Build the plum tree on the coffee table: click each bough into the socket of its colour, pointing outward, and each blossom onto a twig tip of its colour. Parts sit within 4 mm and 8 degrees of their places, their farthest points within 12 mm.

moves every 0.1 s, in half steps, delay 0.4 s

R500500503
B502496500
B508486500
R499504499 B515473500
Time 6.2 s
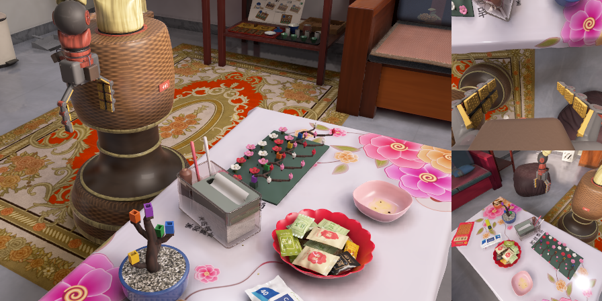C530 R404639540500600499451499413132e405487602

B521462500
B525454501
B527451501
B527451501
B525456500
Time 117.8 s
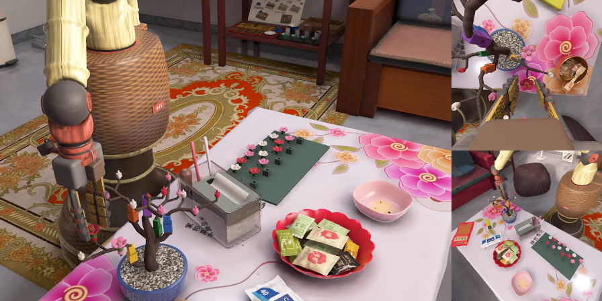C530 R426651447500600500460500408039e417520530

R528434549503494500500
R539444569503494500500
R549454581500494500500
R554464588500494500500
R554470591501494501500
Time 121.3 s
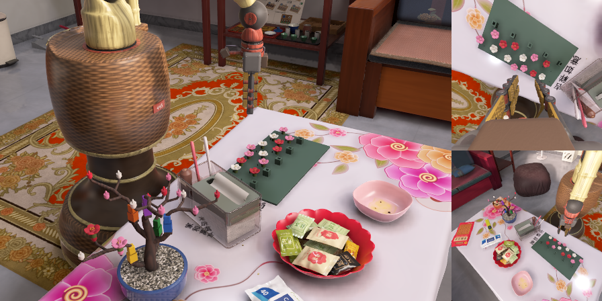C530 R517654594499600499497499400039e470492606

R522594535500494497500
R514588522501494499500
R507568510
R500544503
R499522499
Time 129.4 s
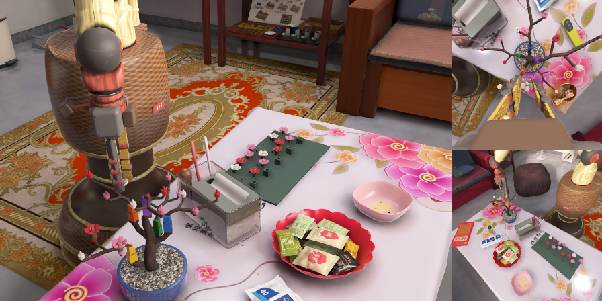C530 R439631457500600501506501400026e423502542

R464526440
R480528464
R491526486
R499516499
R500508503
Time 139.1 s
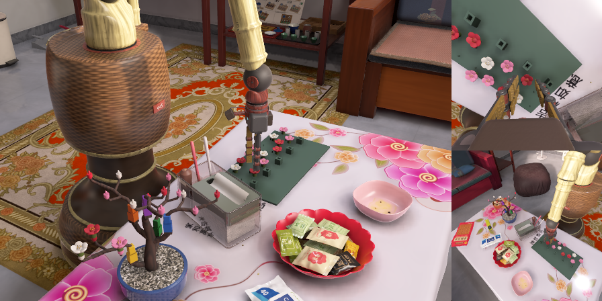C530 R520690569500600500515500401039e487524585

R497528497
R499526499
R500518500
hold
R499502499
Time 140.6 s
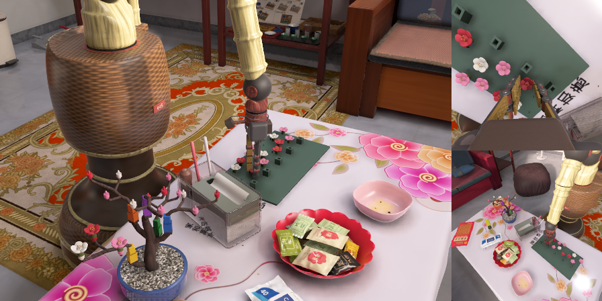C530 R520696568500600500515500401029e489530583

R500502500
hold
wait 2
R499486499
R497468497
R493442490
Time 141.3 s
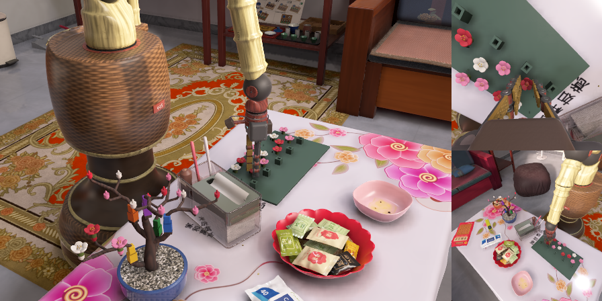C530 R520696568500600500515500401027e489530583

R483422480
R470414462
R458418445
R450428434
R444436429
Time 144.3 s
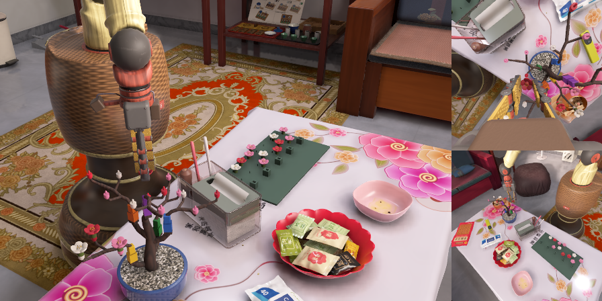C530 R451638479500600500515500401026e429497550

R500500506
R502500507
hold
hold
hold
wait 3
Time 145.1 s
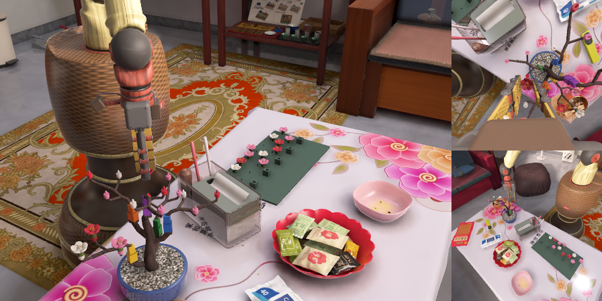C530 R451638480500600500515500401026e429496551

R497512500
R497526500
R497538500
R500542500
R499536501
R499528504
R500522503
R499522504
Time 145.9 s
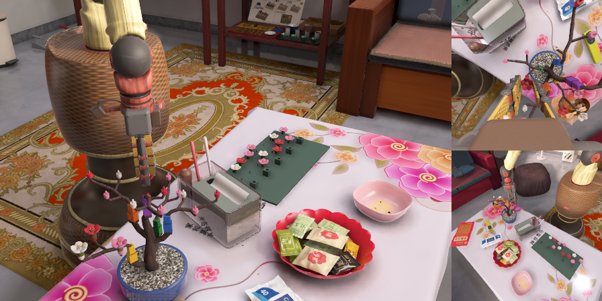C530 R450643479500600500515500401026e429499548

R499518504
R497518506
R497520506
hold
R499514504
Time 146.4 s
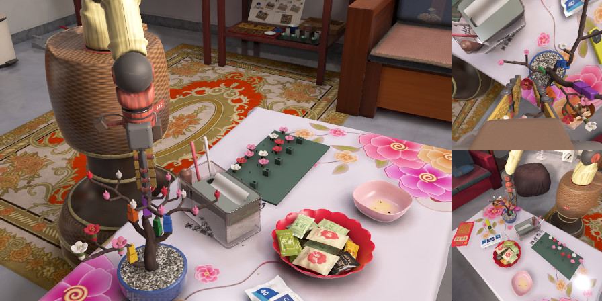C530 R450650479500600500515500401027e430504545

R497508503
R499500501
R499494501
hold
hold
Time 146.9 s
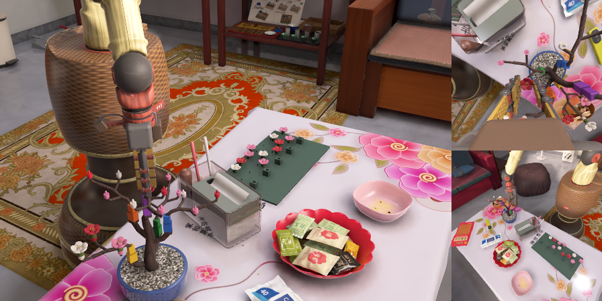C530 R451650479500600500515500401029e430504545

hold
hold
R500494503500502500510
R501496501500502500509
R500496500
hold
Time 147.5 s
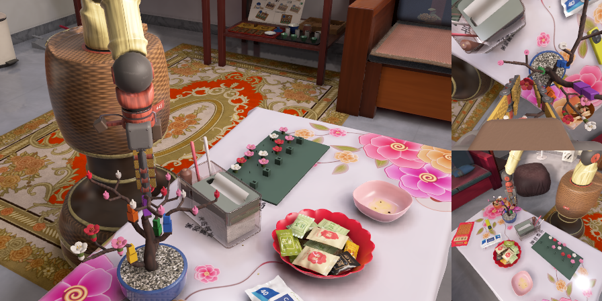C530 R450650479500600500515500401029e430504546

R499498501
hold
R499496504
R500482503
R506470511500498500500
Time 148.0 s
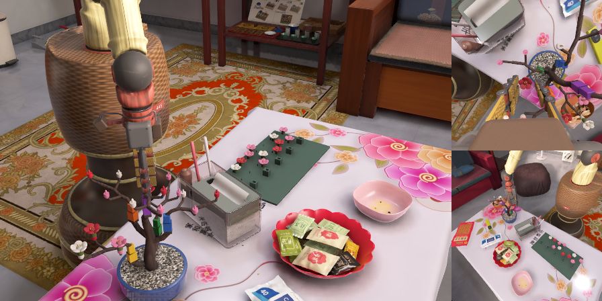C530 R451649479500600500515500401039e430503546

R513466530500494500500
R526472553500492500500
R539480577500490500500
R548488594500488500500
R551494600500488500500
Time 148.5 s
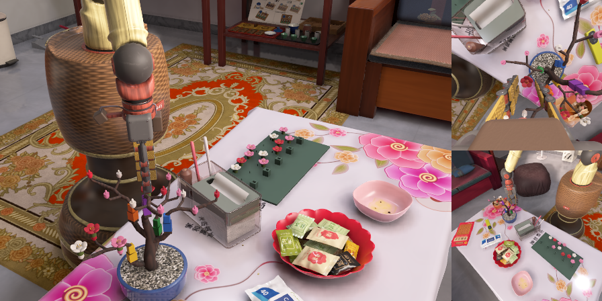C530 R451644481500600500516500401038e430501548

R551498600501488499500
R551502597501488499500
R549506598503488500500
R551506600503486500500
R551508600501486499500
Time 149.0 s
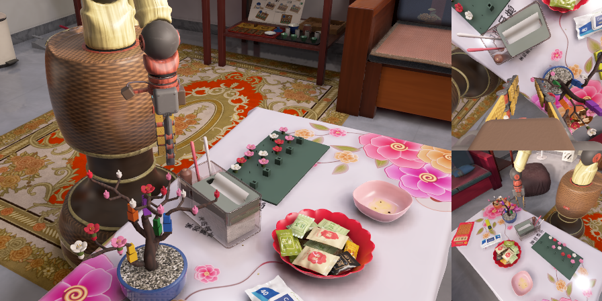C530 R463640503500600499526499403038e435491561

R551510600501488499500
R552512598501488499500
R549516598501488499500
R549518598501488499500
R551520597501488499500
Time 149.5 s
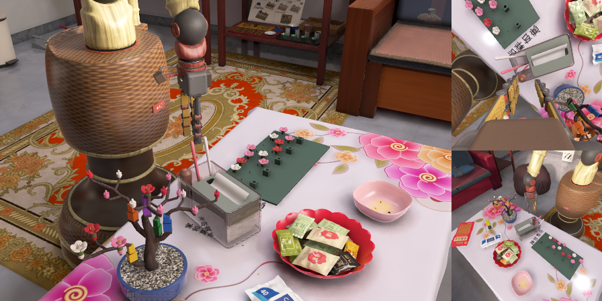C530 R478642530500600499537499407038e443487574

R551524597501486499500
R549526595501486499500
R549530595503488500500
R548534594503488500500
R548540591501488499500
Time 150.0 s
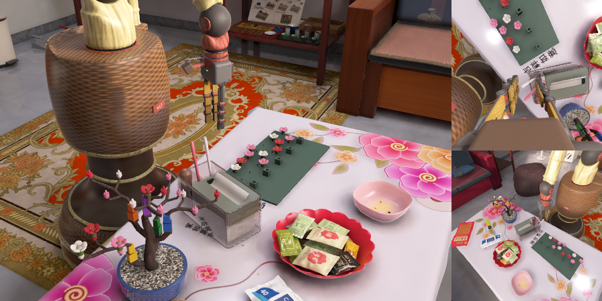C530 R492646556500600499548499412038e452486586

R548544588501488499500
R545552586503488497500
R544560581503486497500
R536572574501486499500
R535584565501488499500
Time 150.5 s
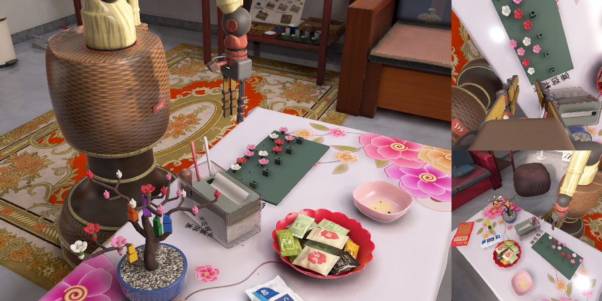C530 R506655582499600499558500419038e465491598

R526592551501488499500
R516594532501488499500
R507582515503492497500
R503560506503496497500
R501534501500498497500
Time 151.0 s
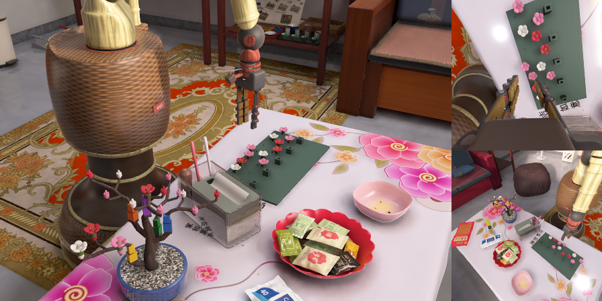C530 R517673602499600499567500426038e481505609

R499516501
R500506500
hold
hold
hold
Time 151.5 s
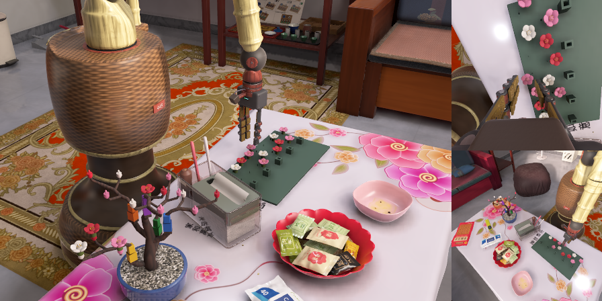C530 R519689606500600500571500430038e491521611

hold
hold
R497500497
R496500496
R497502497
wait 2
R500506500
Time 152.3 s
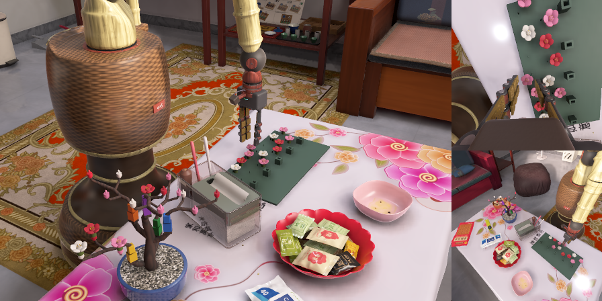C530 R519690606500600500571500430038e491521611

R500514500
R501524501
R501528501
R500524500
R497518500
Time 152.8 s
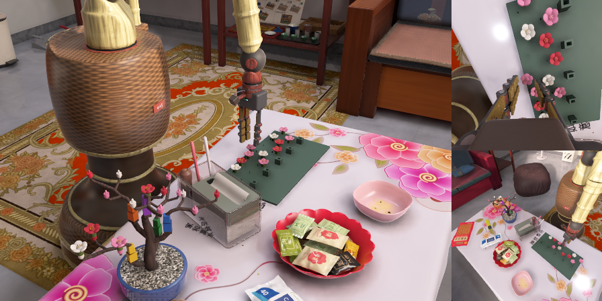C530 R519690605500600500571500430038e491522610

hold
R500504500
R500502500500498500485
hold
hold
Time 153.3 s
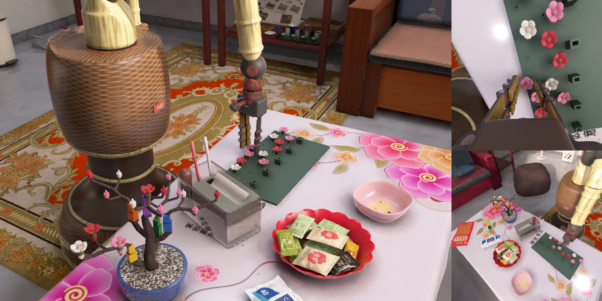C530 R519696606500600500571500430038e494527610

hold
hold
hold
hold
hold
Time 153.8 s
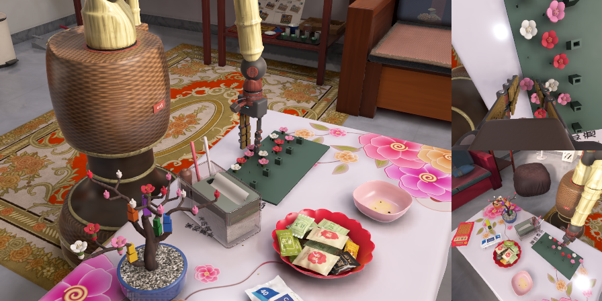C530 R519697606500600500572500431036e494528610

hold
R499500499501500499496
hold
hold
hold
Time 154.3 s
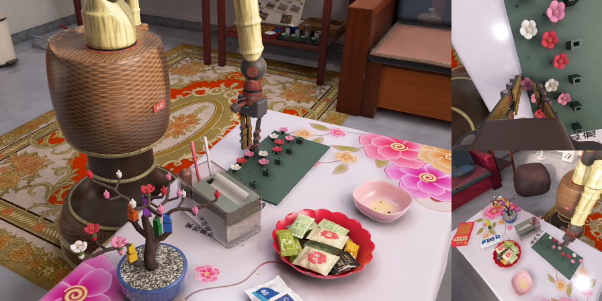C530 R519697606500600500572500431027e494528610

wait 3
R499488501
R499472499
R497446494
R493426487
R490412473
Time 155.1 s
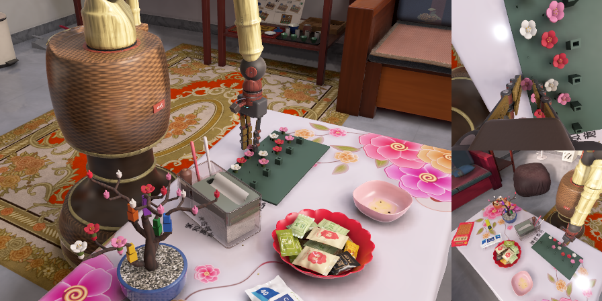C530 R519696606500600500572500431027e494528610

R482412458
R475418442
R472426431
R469436423
R466444417
